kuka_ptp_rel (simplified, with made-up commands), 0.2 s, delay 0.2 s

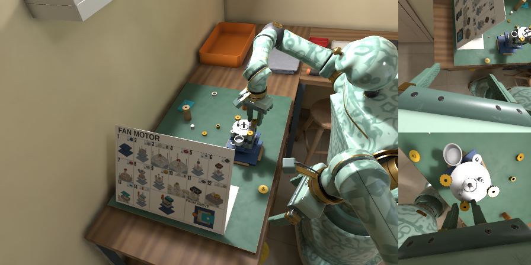R joints 127 27 -93 109 -105 111 -10, 452 -80 992, 0 -1 -100, 82 -58 0, 29. L joints 140 83 -75 122 -108 124 -25, 401 340 1135, 43 -26 -86, -50 -87 1, 110. Torso joints 202. Base. Camera 506 686 1728, 15 -68 -72, -99 -10 -11

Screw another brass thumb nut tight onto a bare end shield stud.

R: PTP_REL {A1 1.38, A2 -0.41, A3 -1.52, A4 -0.40, A5 1.59, A6 -1.17, A7 -25.38}
